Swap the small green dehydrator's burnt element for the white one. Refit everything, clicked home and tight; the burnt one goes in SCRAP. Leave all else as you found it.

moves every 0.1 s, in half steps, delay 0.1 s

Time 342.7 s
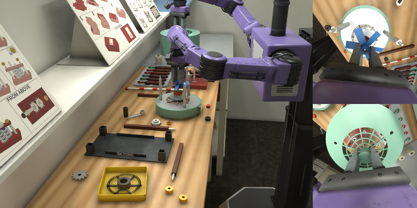C524 R529596707500600500426500567035e604567733 L520639620500600500426500567027e547593541

L500524500
hold
hold
L501500498500500500515
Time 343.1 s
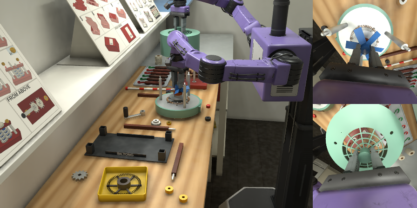C524 R529596707500600500426500567035e604567733 L520642620500600500426500567027e547595541

hold
hold
hold
L500494500
L501470498
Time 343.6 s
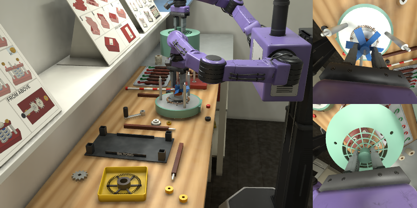C524 R529596707500600500426500567035e604567733 L520642620500600500426500567042e547595541

L497448490500502500497
L481450457500510500500
L464472422500516500500
L455504399500518500500
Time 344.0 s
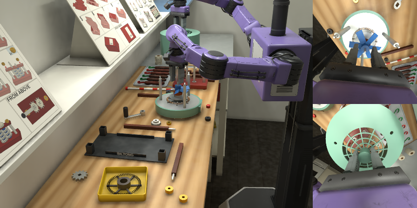C524 R529596708500600500426500567035e604567733 L517634613500600500429500571039e548590536

L456532396500516500500
L462560402500514500500
L471576414500514500497
L480590425500516500500
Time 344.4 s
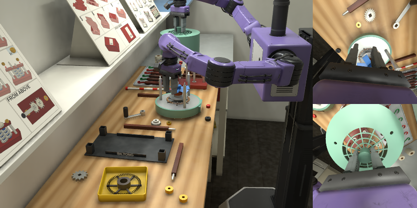C524 R529596707500600500426500567035e604567733 L509644595500600500437500578036e552594522

L486596436500516500500
L495594454500514500500e513548469
Re498502499 L503578473500510500500e509542482
L504548489
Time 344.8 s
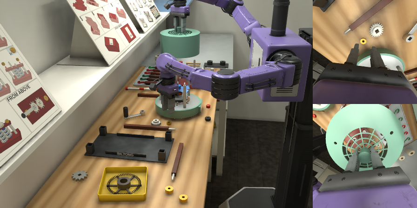C524 R529596707500600500426500567035e604567733 L508661585500600501445500583036e555603515

L503518499499502502500
L502504501
hold
hold
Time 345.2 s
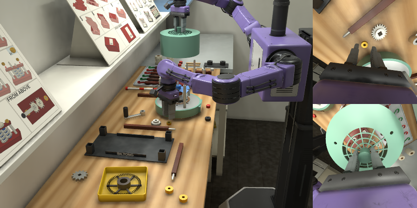C524 R529596707500600500426500567035e604567733 L508664585500600500446500584036e555604515

L501514498
L501530498
L501542498
L500540500
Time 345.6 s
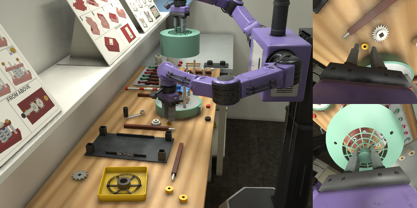C524 R529596707500600500426500567035e604567733 L508669585500600500445500584036e555606515

L502528501
L502512501500500500500
hold
L500500500
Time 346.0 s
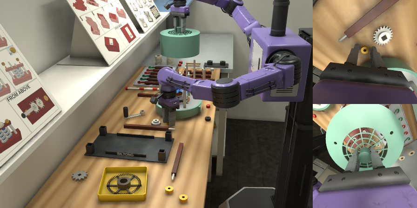C524 R529596707500600500426500567035e604567733 L508672585500600500446500584036e555608515

L500500500500500500464
hold
hold
hold
L501482498
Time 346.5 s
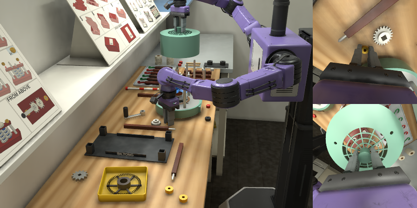C524 R529596707500600500426500567035e604567733 L508672585500600500446500584021e555608515

L502452501500498500500
L505422510500494500500
L510400527500490500500
L515390543500486500500
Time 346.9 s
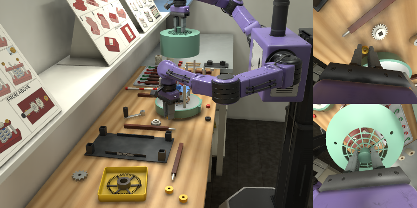C524 R529596707500600500426500567035e604567733 L509660587500600500443499582021e554602516

L520390558498484499500
L523398567498484499500
L528406578501484498500
L531416587501482498500
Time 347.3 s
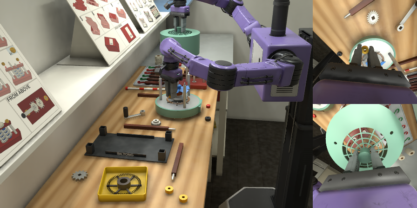C524 R529596707500600500426500567035e604567733 L513640599500600500434500575021e551592525

L535426595500484500500e482470576
L533440592500486500500
L529454580502488501500
L521470556502490501500
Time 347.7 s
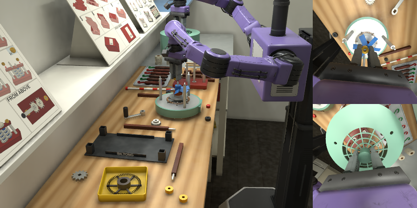C524 R529596707500600500426500567035e604567733 L519628617500600499427501568021e548587539

L510486527
hold
L501498498
hold
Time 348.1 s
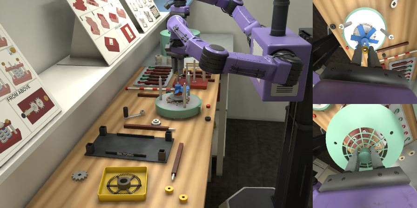C524 R529596707500600500426500567035e604567733 L520626620500600500425500567021e548586542

L500502500
L500520500
L501538498
L501546498
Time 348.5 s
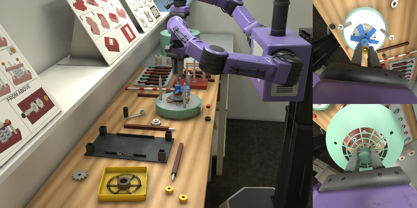C524 R529596707500600500426500567035e604567733 L520629620500600500425500567021e548588542

L503542499
L503534499
L503526499
L500516500
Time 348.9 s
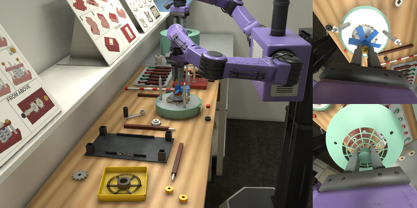C524 R529596707500600500426500567035e604567733 L520636620500600500425500567021e547592541

hold
hold
hold
L503508499
L503518499
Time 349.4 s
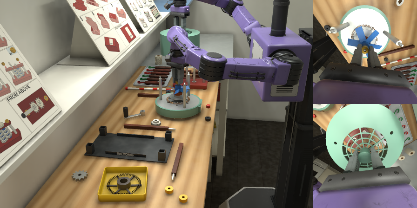C524 R529596707500600500426500567035e604567733 L520637620500600500425500567021e547593541

L501516498
hold
hold
hold
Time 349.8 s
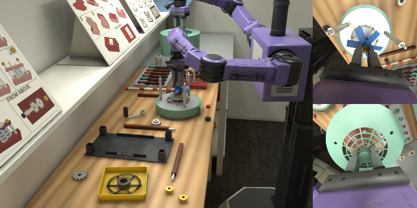C524 R529596707500600500426500567035e604567733 L520640620500600500425500567021e547594541

L501500498500500500515
hold
hold
L502500501
L506486502500502500500
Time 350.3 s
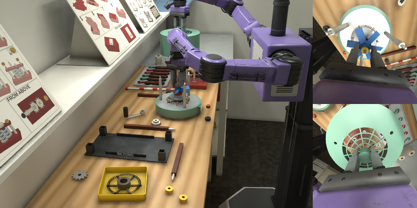C524 R529596707500600500426500567035e604567733 L520640620500600500425500567036e547594540

L511462504500506500500
L536454506500512500500
L571468510500516500500
L597500513500520500500
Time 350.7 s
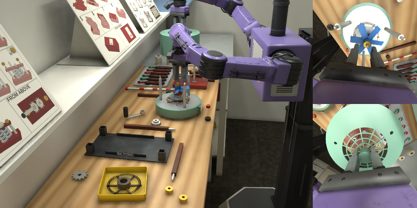C524 R529596707500600500426500567035e604567733 L527633621500600500430500572036e547590540

L607528514500520500500
L600552516500520500500
L589574518501520498500
L575588516501518498500
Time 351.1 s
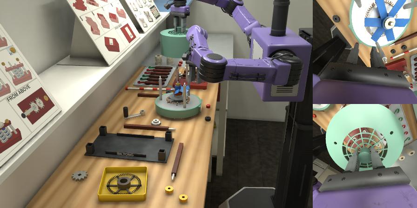C524 R529596707500600500426500567035e604567733 L546642624499600500440500580036e547596541

L564596512501518498500
L551594505500516500497
L541584497500514500500
L527560495500510500500
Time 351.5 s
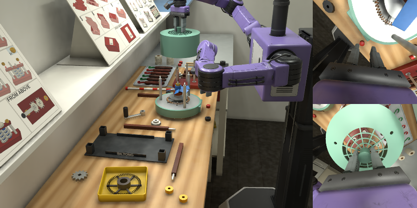C524 R529596707500600500426500567035e604567733 L556660626500600500449500586033e546606542

L512530496
hold
hold
hold
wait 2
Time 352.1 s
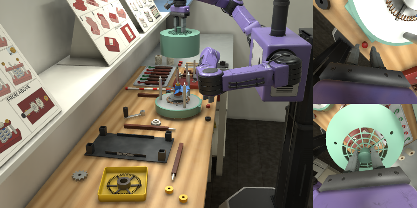C524 R529596707500600500426500567035e604567733 L558664625500600500451500587033e546608542

L501514498
L503530499
L502542501
L502540501
L500528500
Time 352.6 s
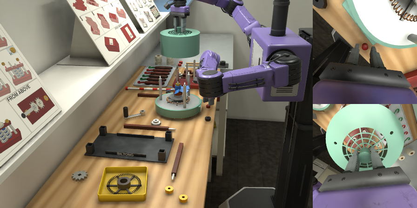C524 R529596707500600500426500567035e604567733 L558669625500600500451500587033e547611542

L501514498
hold
hold
hold
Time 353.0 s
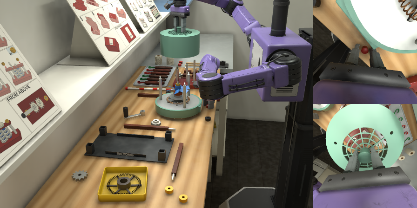C524 R529596707500600500426500567035e604567733 L558672625500600500451500587033e547612542

L500498500500500500467
hold
hold
hold
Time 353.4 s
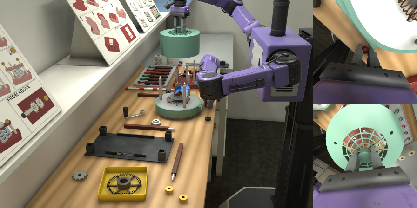C524 R529596707500600500426500567035e604567733 L558672625500600500451500587019e547612542

L503486499
L502462501
L501434503500496500500
L497412503500488500500
L483404500500484500500
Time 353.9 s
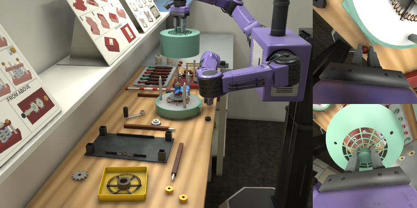C524 R529596707500600500426500567035e604567733 L558663626500600500450500586019e546607542

L461406497500482500500
L439412491500482500500
L428418488500482500500
L420424487500482500500
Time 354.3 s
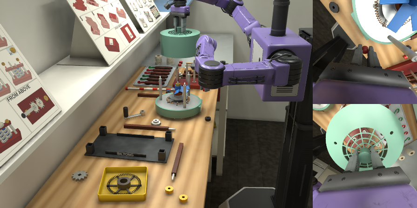C524 R529596707500600500426500567035e604567733 L549646625500600500440500580019e546597541

L414432485500482500500
L412436484500482500500
L410442483500484500500
L417450484499486502500
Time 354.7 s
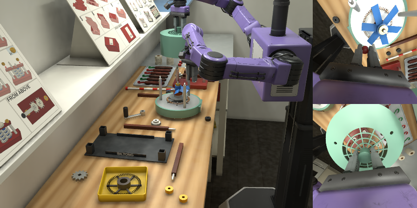C524 R529596707500600500426500567035e604567733 L533633622501600500431500572019e547589540

L429460486499488502500
L452474492499492502500
L476486496
hold
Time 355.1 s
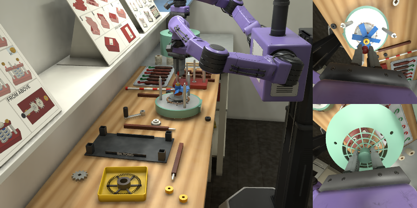C524 R529596707500600500426500567035e604567733 L521626620500600500426500567019e548585542

hold
L501500498500498500500
hold
hold
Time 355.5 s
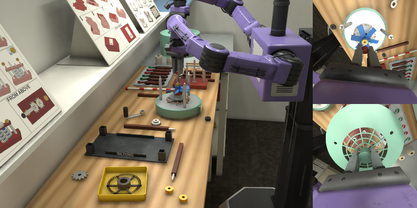C524 R529596707500600500426500567035e604567733 L520625620500600500425500567019e548585542

L502520501
L502540501e493534495
L502550501e493538495
L501544498
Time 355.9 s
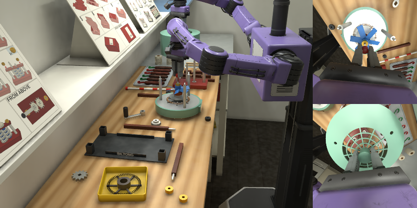C524 R529596707500600500426500567035e604567733 L520631620500600500425500567019e547589542

L501536498
L501526498
L502516501
hold
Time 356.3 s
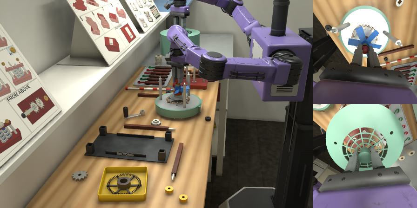C524 R529596707500600500426500567035e604567733 L520637620500600500425500567019e547592541

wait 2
L500508500
L500514500
L501518498
L501522498
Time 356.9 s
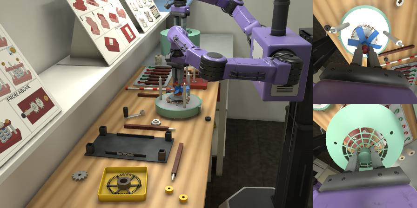C524 R529596707500600500426500567035e604567733 L520637620500600500425500567019e547593541

hold
hold
hold
L501514498
L501506498
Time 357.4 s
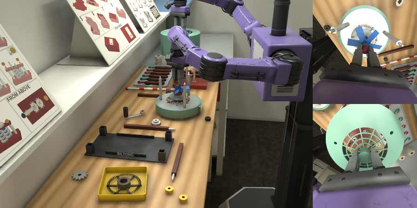C524 R529596707500600500426500567035e604567733 L520637620499600500425499566019e547593541

L501500498
L501496498
hold
hold
R500496475 L501494498500500500515
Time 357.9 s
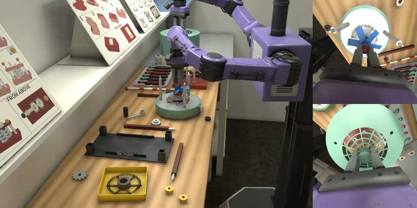C524 R529596707500600500426500567035e604567733 L520637620500600500425500567019e547593541

R497498448 L501490498500500500516
R494498420 L499470491
R492498402 L495448479500500500504
R492498391 L485440446
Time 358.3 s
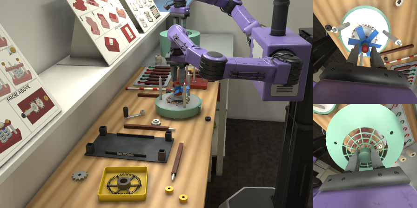C524 R528596697500600500426500567035e600565730 L520633619500600500425500567039e547590540

R491498387 L477448414500500500503
R490496382 L473464391
R491496380 L470474381500500500503
R490498382 L468482379
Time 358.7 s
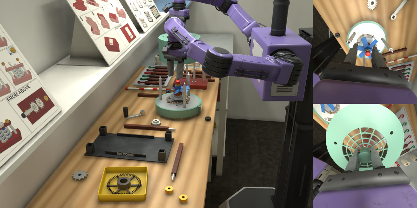C524 R526596676500600500426500567035e590561721 L516624603500600501425499567045e552585526

R490498384 L468484379498500499503
R491498387 L470486381
R491498387 L468488381498500499503
R490498384 L468488379
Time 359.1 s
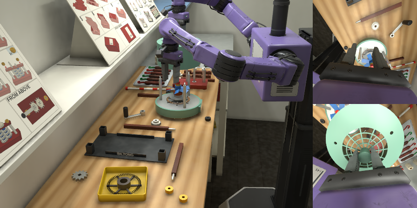C524 R524596654500600500426500567035e581558709 L509621580500600500425500567051e559584512

R490498384 L468488379500500500504
R491498387 L468488381
R491498393 L469488383
R494498409 L472488397
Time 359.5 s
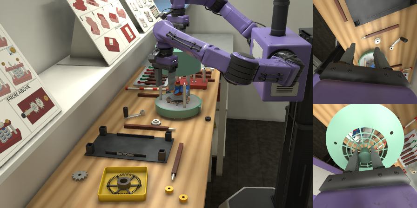C524 R521596632500600501426500567035e573557693 L503619557500600501425499567055e566583503

R495498428 L479490416
R497498459 L487494451
hold
L500498500
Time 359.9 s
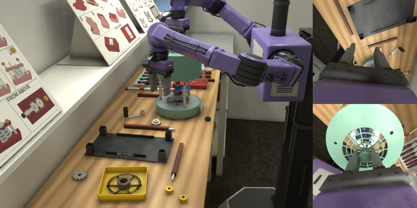C524 R520596619500600500426500567035e570557685 L499618543500600501426499567055e569582500

hold
hold
R501498498
hold
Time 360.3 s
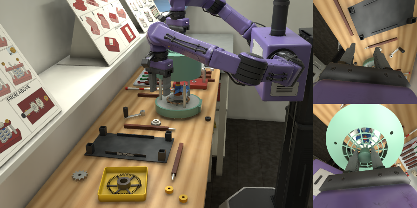C524 R520596620500600500426500567035e570557685 L499618543500600500425500567055e569582500

R501498498
hold
hold
hold
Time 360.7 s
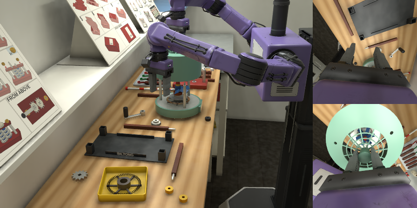C524 R520596620500600500426500567035e570557685 L499618543500600500425500567055e569582500

hold
R500520500
R500548500
R499580502
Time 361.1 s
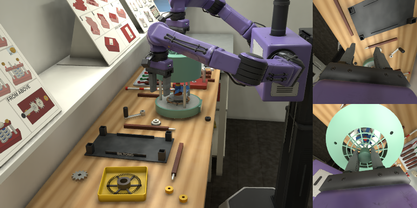C524 R520600619500600500426500567035e569559686 L499618543500600500425500567055e569582500

R501598503
R502606501
R502600501
R502580501
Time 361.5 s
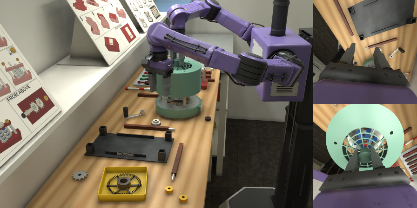C524 R520620619500600500426500567035e565568691 L499618543500600500425500567055e569582500

R502558501
R502542501
R502532501
R503522499
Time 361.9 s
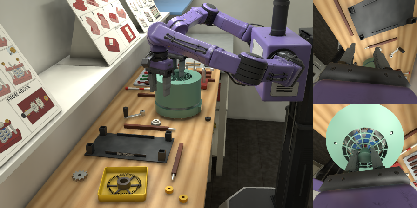C524 R520629620500600500426500567035e563572692 L499617543500600500425500567055e569582500

hold
hold
hold
R501500498500500500514
hold
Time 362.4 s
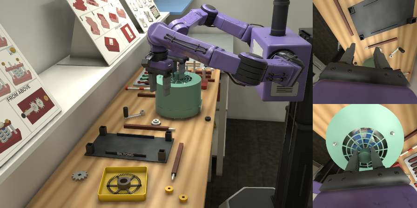C524 R520630620500600500426500567040e563573692 L499618543500600500425500567055e569582500

hold
hold
R499486502
R499458502
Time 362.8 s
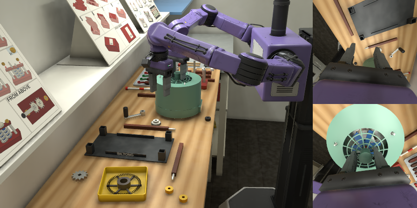C524 R520630619500600500426500567049e563572692 L499618543500600500425500567055e569582500

R514442486500482500500
R537444460500450500500
R559466434500426500497
R573494420500422500500
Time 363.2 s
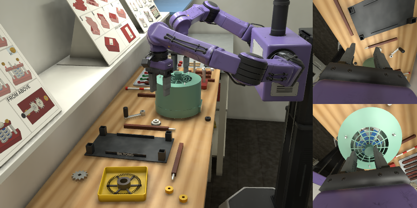C524 R526620613500600500411500545046e564567688 L499618543500600500425500567055e569582500

R576520416500428500500
R575534418500432500500
R571548425500432500497
R566566434499430497500
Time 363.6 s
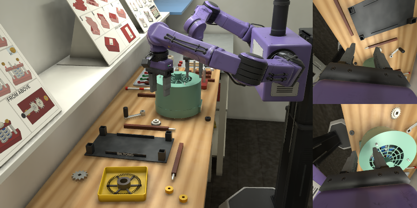C524 R540626597499600501400499499043e562568678 L499618543500600500425500567055e569582500

R556586450499430497500
R543600468498430499500
R532610486498432499500
R525614496498436499500
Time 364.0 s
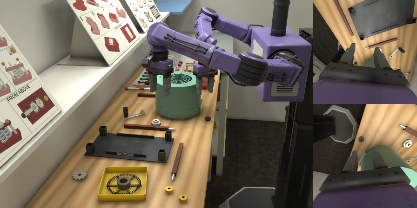C524 R549644590500600500411500454043e559576672 L499618543500600500425500567055e569582500

R519606500500442500497
R515590501500452500500
R510564501500466500500
R506532502498482499500
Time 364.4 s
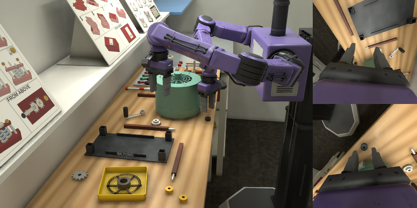C524 R552662590500600501431501427040e556584670 L499618543500600500425500567055e569582500

hold
hold
hold
hold
